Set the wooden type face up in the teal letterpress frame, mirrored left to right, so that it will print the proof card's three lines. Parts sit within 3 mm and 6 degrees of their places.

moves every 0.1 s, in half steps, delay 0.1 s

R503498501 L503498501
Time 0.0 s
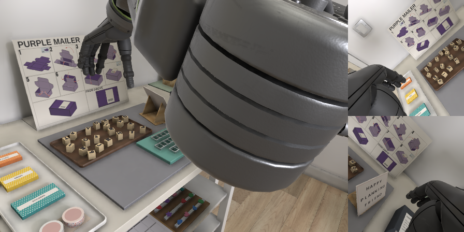C526 R529557479500600500422500562081t513490603i518589604m503590605r489590602l476588586e618502493 L474540369500600500578500438080t513510603i518411604m503410605r489410602l476412586e514512284

E508510
E528535
E551565
E566584
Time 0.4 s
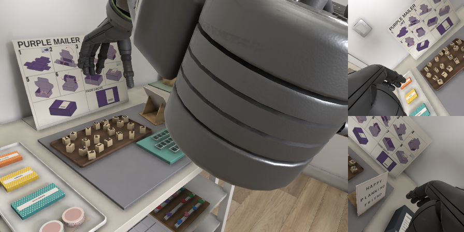C526 R529557479500600500422500562081t513490603i518589604m503590605r489590602l476588586e618502493 L474540370500600500578500438080t513510603i518411604m503410605r489410602l476412586e514512284

E563581
E544556
hold
hold
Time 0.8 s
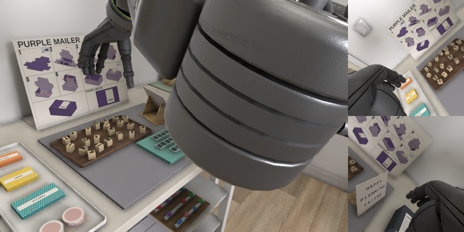C526 R529557479500600500422500562081t513490603i518589604m503590605r489590602l476588586e618502493 L474540369500600500578500438080t513510603i518411604m503410605r489410602l476412586e514512284

hold
hold
hold
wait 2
B500503493
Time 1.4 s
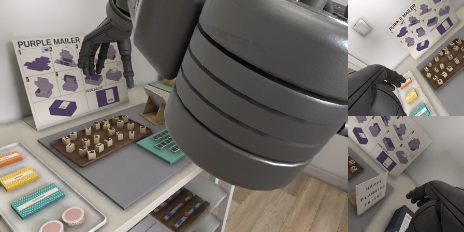C526 R529557479500600500422500562081t513490603i518589604m503590605r489590602l476588586e618502493 L474540370500600500578500438080t513510603i518411604m503410605r489410602l476412586e514512284

B501510481
B503517466
R499500496 B504524453
B505529442
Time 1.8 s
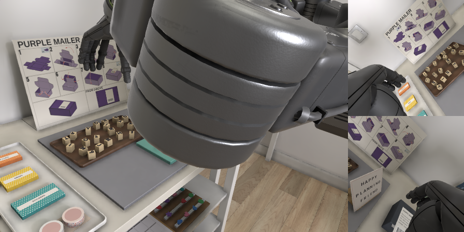C526 R534557482500600500427500568081t513490603i518589604m503590605r489590602l476588586e622502490 L471540377500600500574500432080t513510603i518411604m503410605r489410602l476412586e507512287

B506534433
B506536428
B506537427
B506535428
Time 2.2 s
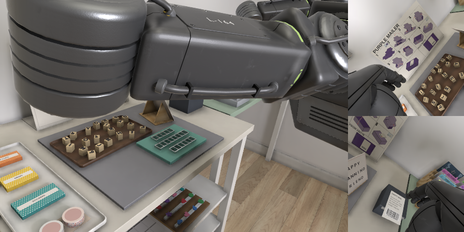C526 R547557487500600500442500581081t513490603i518589604m503590605r489590602l476588586e635502477 L464541396501600500559500419080t513510603i518411604m503410605r489410602l476412586e483512300

L503498498 B506533433
B505530441
B504525451
B503518463
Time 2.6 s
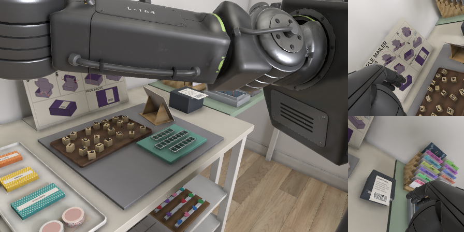C526 R560557489500600500458500591081t513490603i518589604m503590605r489590602l476588586e645502462 L461541415501600500542500409080t513510603i518411604m503410605r489410602l476412586e461512319

B502511478
hold
hold
hold
